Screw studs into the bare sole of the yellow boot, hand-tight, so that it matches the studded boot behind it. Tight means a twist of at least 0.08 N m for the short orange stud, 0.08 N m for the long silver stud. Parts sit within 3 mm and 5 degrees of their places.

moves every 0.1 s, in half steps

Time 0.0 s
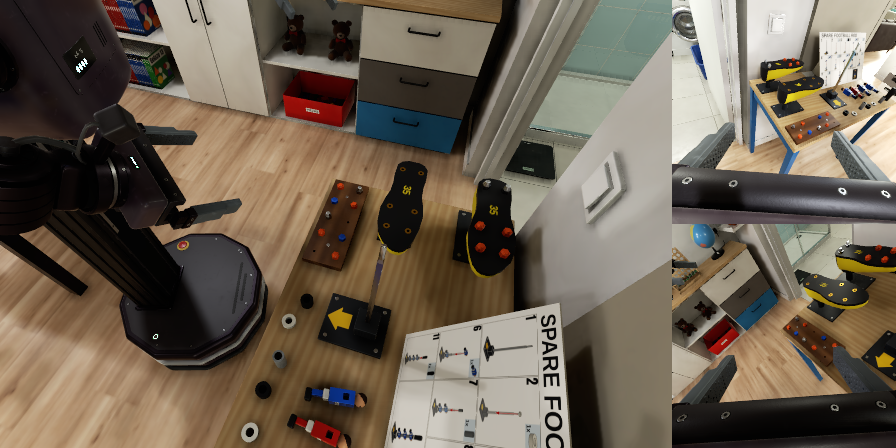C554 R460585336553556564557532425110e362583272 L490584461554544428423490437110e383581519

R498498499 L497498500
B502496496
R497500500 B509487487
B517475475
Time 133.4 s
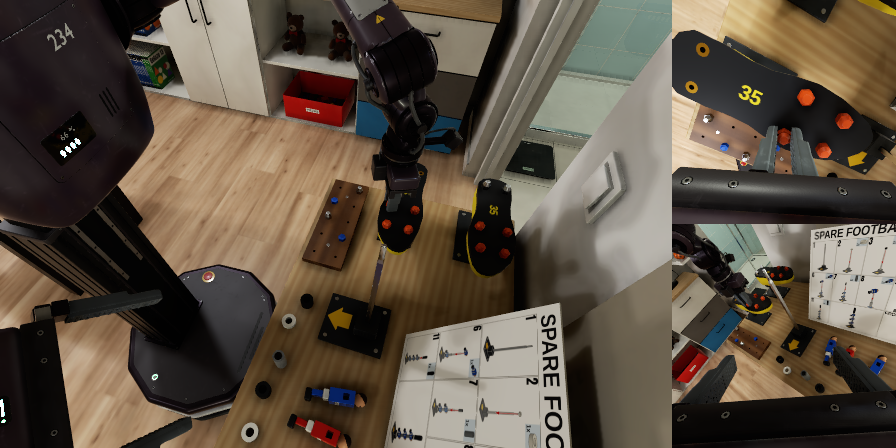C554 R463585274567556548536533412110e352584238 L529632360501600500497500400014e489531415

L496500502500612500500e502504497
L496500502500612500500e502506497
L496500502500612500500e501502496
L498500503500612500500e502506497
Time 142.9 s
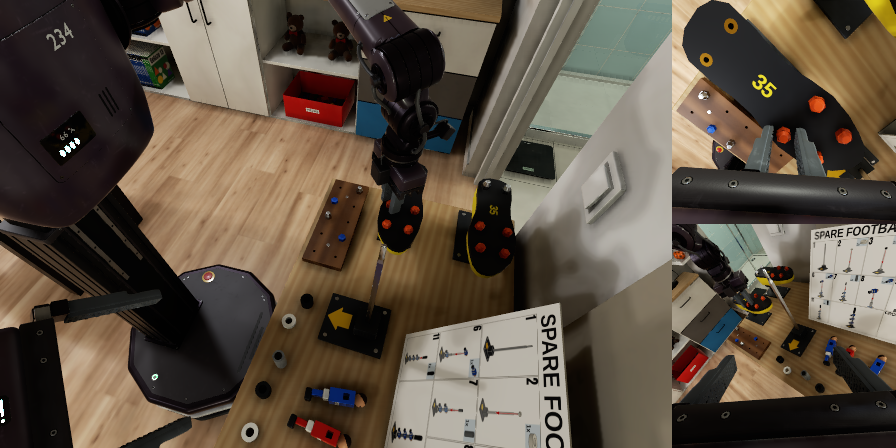C554 R463585274567556548536533412110e352584238 L529632360500600500546500411024e490540418

L498500503498388499500
L499496502500388500500e501498496
L498500503499386502500e501496491
L499498502500386500500e500494493
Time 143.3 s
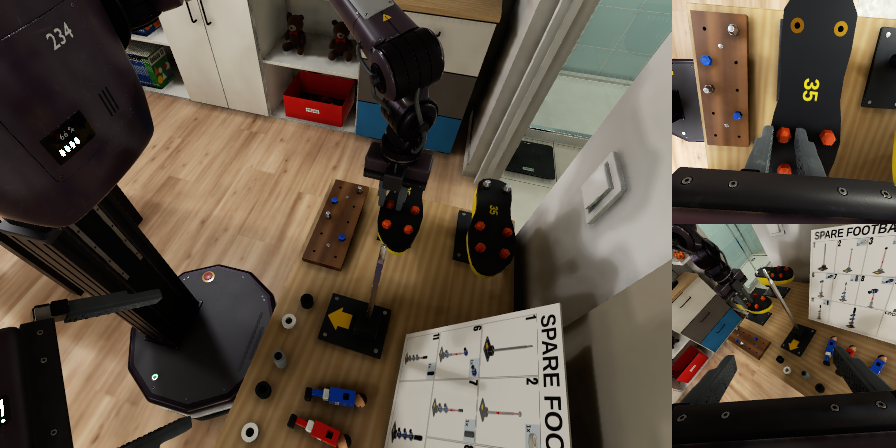C554 R463585274567556548536532412110e352583238 L529632360500600500598500478024e490539419

L498500503500386500500e501502496
L499498502500388500500e501500496
L498500503499388502500e501504498
L499498502500388500500e501504498
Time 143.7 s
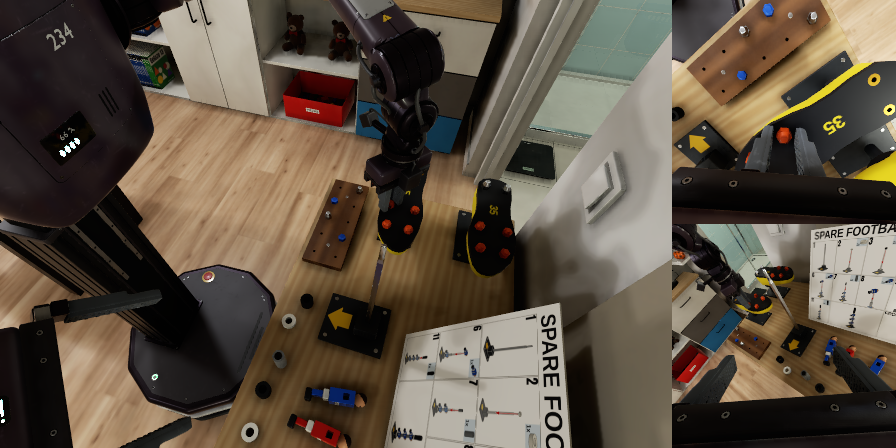C554 R463585274567556548536533412110e352584238 L529632360500600500580500561024e490539418

L498500503500394500484
L497498500500434500500e501506498
hold
L499498502498498499500
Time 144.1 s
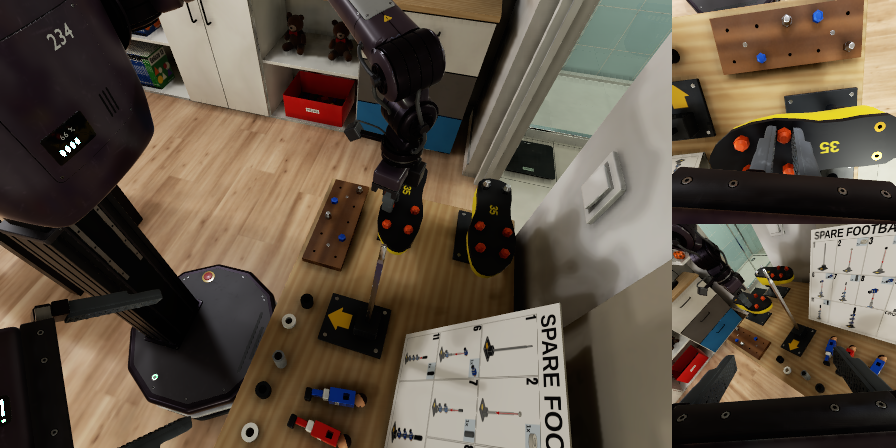C554 R463585274567556548536533412110e352584238 L529632360500600500550500587015e490540418

hold
hold
L499500502500508500500
L499500502500546500500
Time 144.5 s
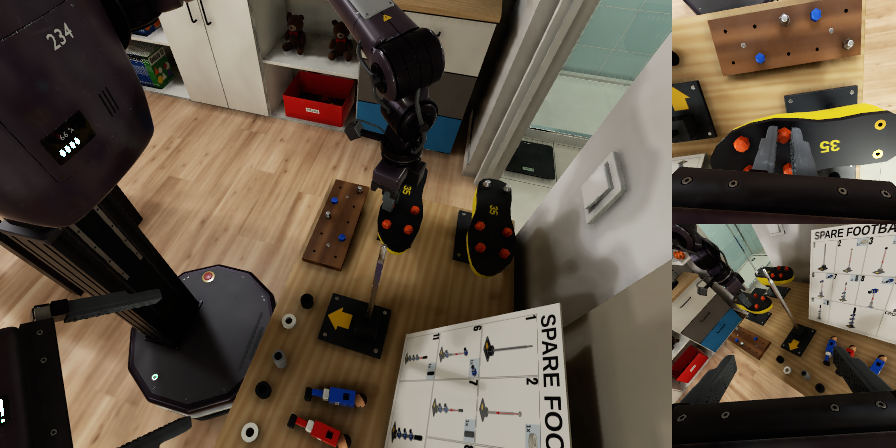C554 R463585274567556548536533412110e352584238 L529632360500600500556500583014e490540419

L499500502500588500500
L499500502500604500500e499478484
L499500502500608500500
L499500502500608500500
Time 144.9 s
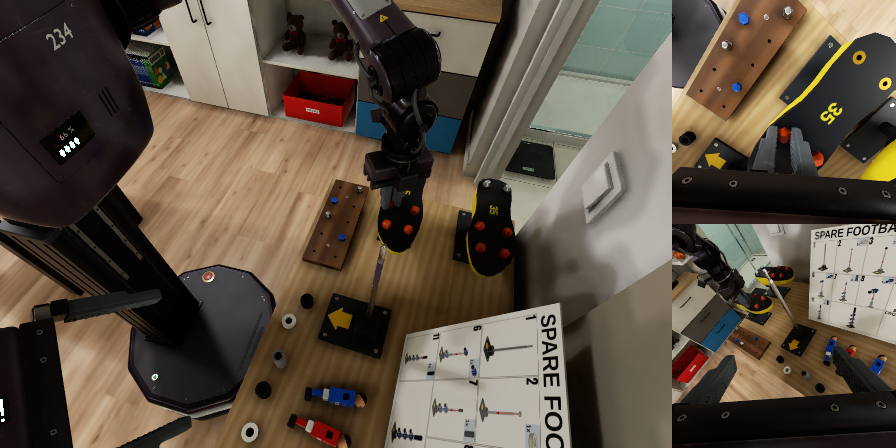C554 R462585274567556548536533412110e352584238 L529632360500600500598500518014e489536417

L499500502500608500500e496474485
L499500502501608498500
L499500502501608498500e499494494
L499500502500608500500e502506501
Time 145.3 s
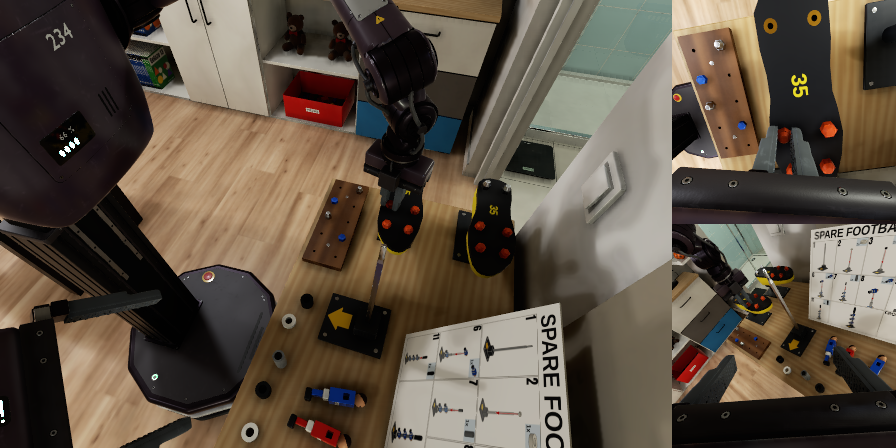C554 R463585274567556548536533412110e352584238 L529632360500600500579500439014e489532415

L497500500500608500500
L497500500500610500500e501504498
L496500502500610500500
L496500502500608500500e501504498
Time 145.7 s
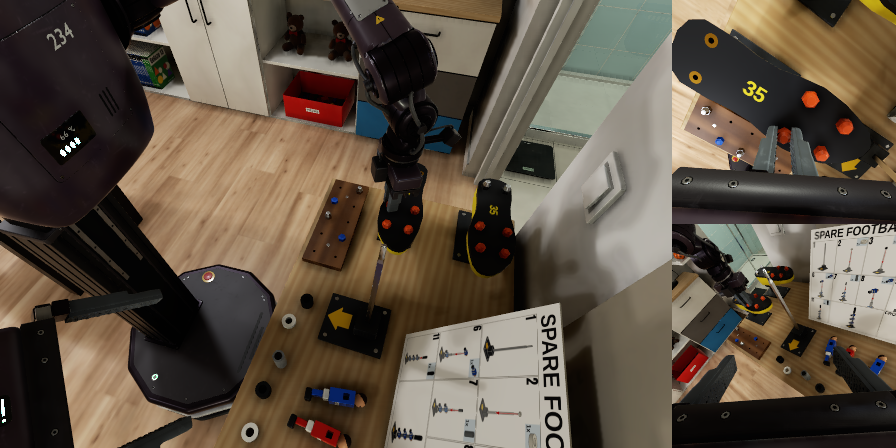C554 R463585274567556548536533412110e352584238 L529632360500600500507500400014e489531415

L496500502500608500500
L498500503500608500500e501502498
L498500503500608500500e503508500
L498500503500608500500
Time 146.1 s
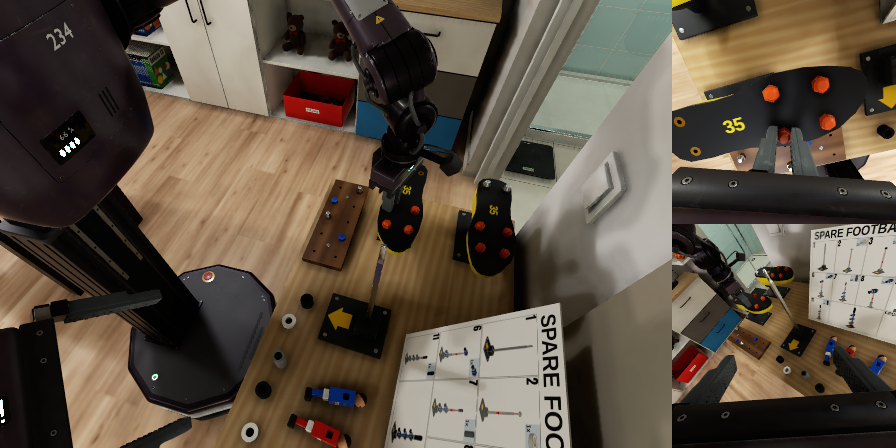C554 R463585274567556548536532412110e352584238 L529632360501600500431500428014e489531415

L498500503500606500500e502506497
L498500503500592500500
L498500503500574500500e502506497
L498500503500558500500
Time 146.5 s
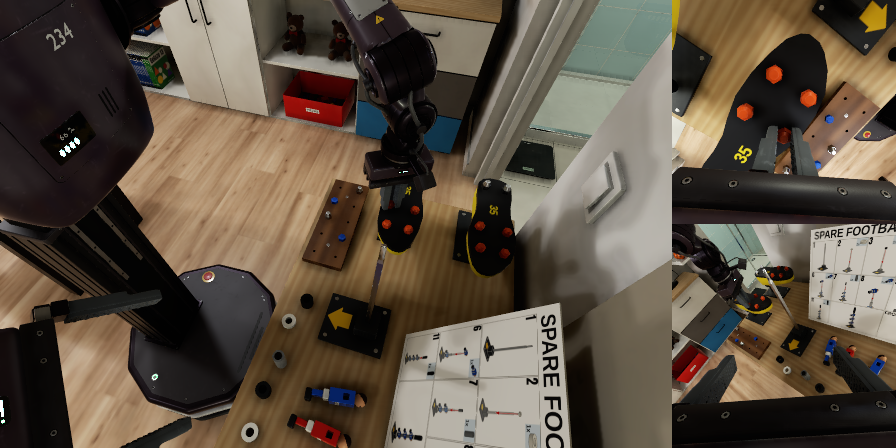C554 R463585274567556548536533412110e352584238 L529632360501600500401500484015e489531415

L498500503500542500500e502506497
L499500502500524500500
hold
L499498502500504500500
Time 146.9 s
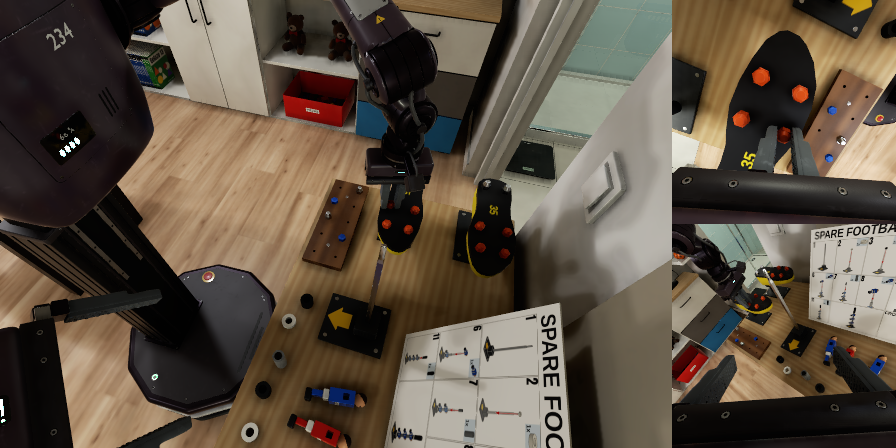C554 R463585274567556548536533412110e352584238 L529632360500600500400500499016e489532416

hold
hold
L499498502500500500510
L499498502500500500509
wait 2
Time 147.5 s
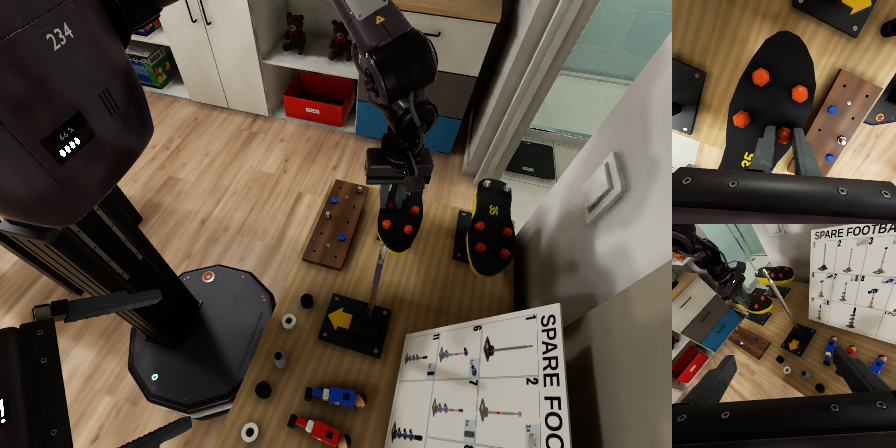C554 R463585274567556548536533412110e352584238 L529632360500600500400500499025e489532415

hold
L498500503
L498498503498496499500
L498490503496474495500
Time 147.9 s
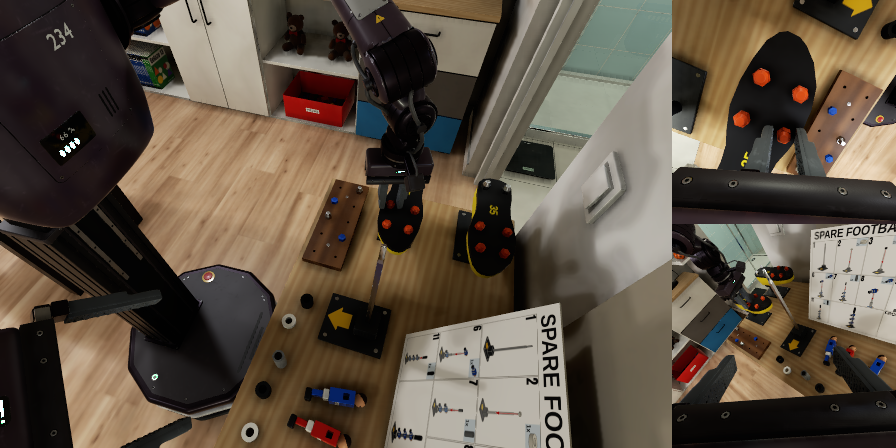C554 R463585274567556548536533412110e352584238 L529632360501600499400501495025e489532416

L497480505492450487500
L493468517487422481500
L486460534482402480500
L479464558477396481500e464508597
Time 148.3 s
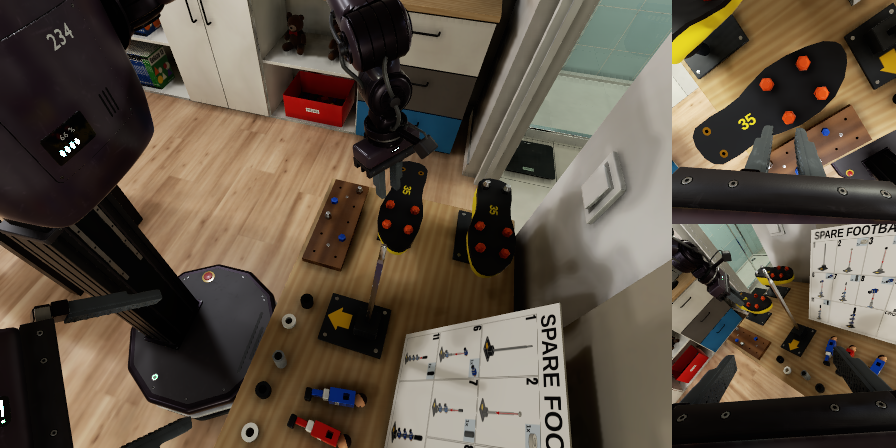C554 R463585274567556548536533412110e352584238 L527625365517598494423510437025e485533429

L473474577473396483500e454512602
L471488587472396488500e447522597
L469502590473396493500e446530584
L469520586474398499500e450532568
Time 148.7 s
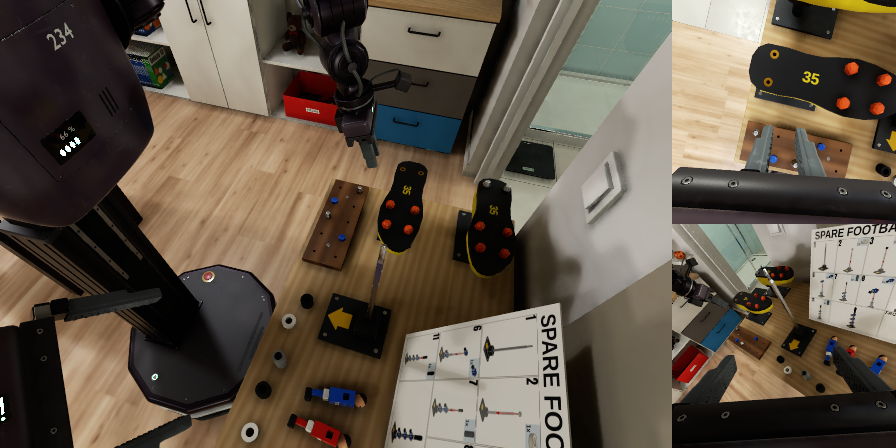C554 R462585274567556548536533412110e352584238 L521623384531595493493495400025e473537452

L473536577473398503500
L480560560474396509500
L485580539474398516500
L492590519477398523500
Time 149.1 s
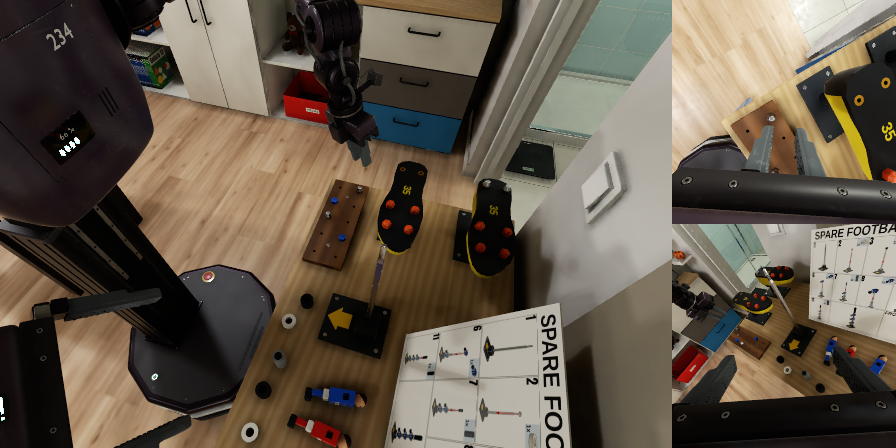C554 R462585274567556548536532412110e352584238 L517638396526597498567481428025e467545460

L497588508480396525500e540526464
L499574502484394526500e541524458
L497558500487398525500e532522464
L496540499492414521500
